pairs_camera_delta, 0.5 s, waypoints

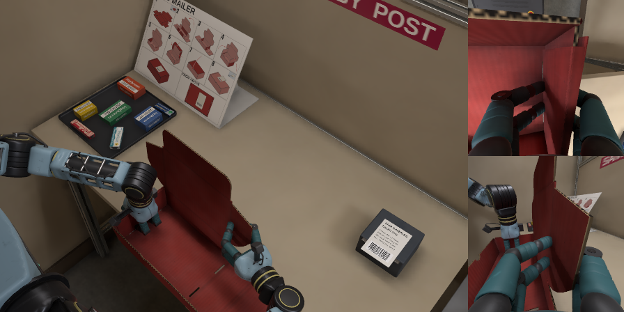R -10 173 1142, -52 -63 58, 85 -39 34, 0, tips 19 3 126, 19 15 130, -19 12 131, -19 0 129. L -246 173 1311, -14 53 84, -69 -66 30, 3, tips 19 12 127, 19 -7 124, -19 -7 125, -19 12 128. Base. Camera 1919, 0 -65 -76

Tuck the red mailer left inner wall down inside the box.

R: position x=+0 y=+5 z=+5 rotation rx=-1.6 ry=+0.0 rz=-0.1 thumb thumb_x=+0 thumb_y=+15 thumb_z=-9 index index_x=+0 index_y=-34 index_z=-21 middle middle_x=+0 middle_y=-34 middle_z=-24 ring ring_x=+0 ring_y=+31 ring_z=-26 | L: position x=-2 y=+7 z=+10 rotation rx=-0.9 ry=+0.3 rz=-0.1 grip=-3 thumb thumb_x=+0 thumb_y=-14 thumb_z=-7 index index_x=+0 index_y=+21 index_z=-12 middle middle_x=+0 middle_y=+21 middle_z=-12 ring ring_x=+0 ring_y=-28 ring_z=-17 | base forward=+0 left=+0 turn_left=+0.0
